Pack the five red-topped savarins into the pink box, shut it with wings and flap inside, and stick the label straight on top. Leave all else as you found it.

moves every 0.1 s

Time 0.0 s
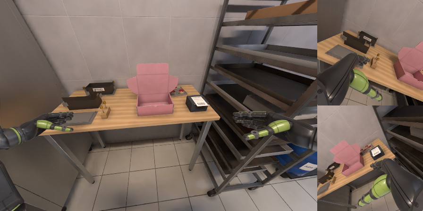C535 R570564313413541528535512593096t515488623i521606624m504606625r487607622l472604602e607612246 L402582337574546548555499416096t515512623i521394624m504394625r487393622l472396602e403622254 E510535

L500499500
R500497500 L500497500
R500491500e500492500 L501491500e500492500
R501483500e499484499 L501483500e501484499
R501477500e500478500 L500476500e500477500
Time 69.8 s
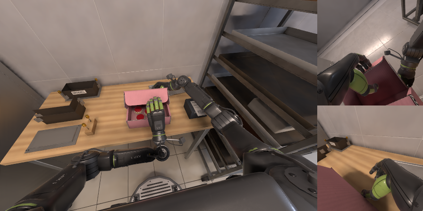C549 R491624381437571468455500589035t516512625i515579625m507544574r490540566l479539560e570596309 L498602340485513598502599487055t515487624i521417624m504416623r487421622l472422609e431613274 E489549

Rt501498500 L501495482489502497500t500498501i500504502m499497500r501498500
L502491473485502497500i500505501m500505502
Rt500499499 L503485467481502495500i500505501m500507502r501501500
Rt500500499 L503471467479504492500i500505500r500501500e510506495
Rt500501499 L503457471478505488500i500504500e521502503
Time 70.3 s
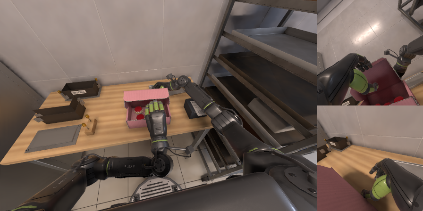C549 R491624381437571468455500589034t516513624i515579625m507544574r490540566l479539560e570596309 L500593325493545589510589456049t515485625i521423626m504421625r488421622l472419609e432616270 E489549

Rt499501500 L501447479478505485500i500500499m500501500e533497510
L499446489479506484500i500499500m500501500e536486522
Rt499501500 L496456507480509485500i500498500e518474533
Rt499502500 L493469524481512486500e495469534
L490483535484512488500e480477522
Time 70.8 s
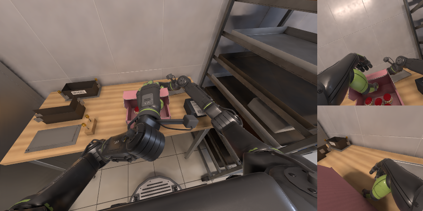C549 R491624381437571468455500589032t515514624i515579625m507544574r490540566l479539560e570596309 L500572328522573564521561424049t515485625i521422625m504422625r488421622l472419609e442607282 E489549

L489494539487511490500e478490507
L490501541489510491500e476494502
L491503539490509492500e471488505
L492503532492508493500e470485506
L493502524495506494500e475486504
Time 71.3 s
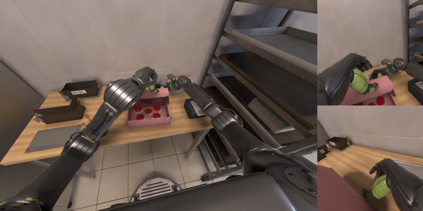C549 R491624381437571468455500589031t515515624i515579625m507544574r490540566l479539560e571596308 L496573346542579544514542410049t515485625i521422625m504422625r488421622l472419609e429600286 E489549

L496501513e486492502
hold
L499500499500500500500
hold
hold
hold
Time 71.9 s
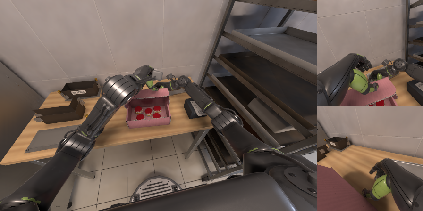C549 R492624381437571468455500589031t515515624i515579625m507544574r490540566l479539560e571596308 L496573349544579542513541410049t515485625i521422625m504422625r488421622l472419609e426598287 E489549

L499500499
L500504497500501500500e495501498
L501509495500502500500e489501496
R500499498 L500515494500502500500e484501493
L500519494501502500500
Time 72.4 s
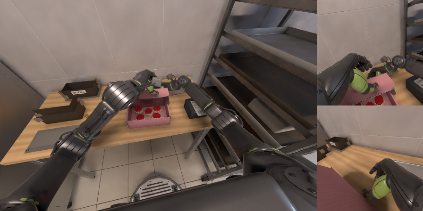C549 R492624381437571468455500589031t515515624i515579625m507544574r490540566l479539560e571596308 L496578347545579541511541409048t516485625i521422625m504422625r488421622l472419609e422599285 E489549

R500499498500501500500 L500520494505502500500e494519482
R501498498 L500521493507501501500e496523478
L500521495502500500500t499501500
L500521499496500500500
R500500499500501500500 L499523502492500499500t498501500
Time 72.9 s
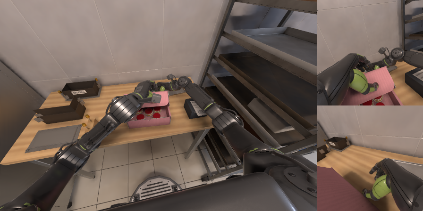C549 R492624381436571469456500590031t515515624i515579625m507544574r490540566l479539560e571597308 L496590346546579542510542410048t516485625i521422625m504422625r488421622l472419609e420606278 E489549

R500499498 L499523502492500499500
L499522500495500500500
R500499498 L500522498
R500499498t501499501 L500522495504499500500
R501499498500501500500 L500522493510499501500t497498499
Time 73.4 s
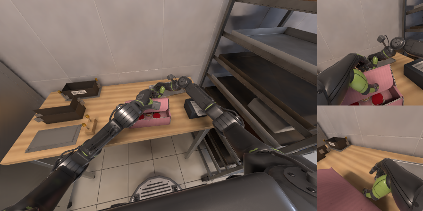C549 R492624380436571470457500590030t515516624i515579625m507544574r490540566l479539560e572597308 L496602344546580539510539409051t516487625i521422625m504422625r488421622l472419609e419611272 E489549

L500519492515499502500t497497499
R500499498t501498500 L500516490517500502500e493517470
R500499498 L501514488514500502500t496496500e495514473
R500499498500501500500t501497500 L501513488508500501500e498510479
L501509491500500500500r500502500e499504491
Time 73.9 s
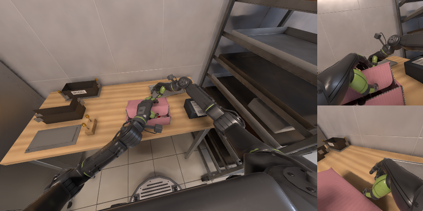C549 R493624380436571470458500591030t515516625i515579625m507544574r490540566l479539560e573597307 L497609340544571555509557418051t515487624i521422625m504420625r488418622l472419609e417619258 E489549

R500499498 L500505494494500499500t497496500r500504500
Rt500497500 L500501496495500499500t499496500i500501500m500501500r500501500l500504500
R500499498 Lt502492500i500503500m500502500l500506500
Rt499496499 Lt503490499i500504499l500502500
Lm500503499r500501500l500502500
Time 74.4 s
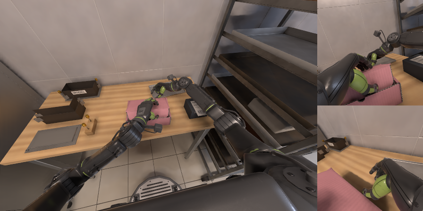C549 R493624380436571470458500591030t515516624i515579625m507544574r490540566l479539560e573597307 L497610338545574551509553416050t515486624i521425625m504419626r488417622l472420609e417619258 E489549

hold
Lt501493499i500501500r500502500
Ll500503501
L500501498498500499500t500497500m500502500r500501500l500501500
Rt500496501 L500502496496500499500t500500501i500500499m500500501r500499500l500500499
L500503495495500499500t500502500i500498500m500498500r500498500l500498500
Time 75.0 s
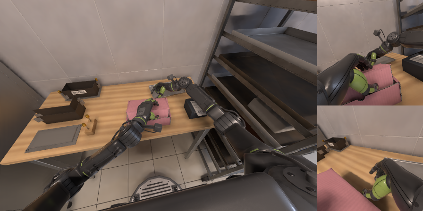C549 R493624380436571470458500591031t515515624i515579625m507544574r490540566l479539560e573597307 L497611338545575549509550414050t515487624i521425625m504419626r488416622l473419608e417618258 E489549

L500502495494500499500t500503500i500495500m500496500r500496500l500497500
L500501496494500499500t500510500i500487501m500490500r500491500l499489500
L501500496494500499500t500513500i500484501m500486499r500489499l499485497
Rt500499500 L501501495494500499500t500510500m500486499r500488499
L501503495495500499500m500496500r499490499l501497499
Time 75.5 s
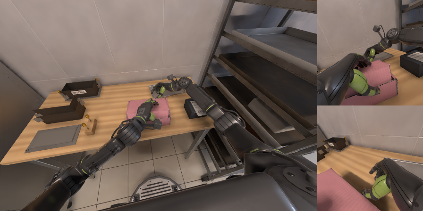C549 R493624380436571470458500591033t515514625i515579625m507544574r490540566l479539560e573597307 L497612336546579541510541409078t515498625i521409626m504403625r488402621l472404606e417618260 E489549

L500505494496500499500m500503500r499493499
L500507494r499497500l500502501
Rt499500500 L500509494m500506500r499501500l500503501
Rt500501500 L500509496m500507500r500504501
Rt500502500 L500509497m500508501r500506501
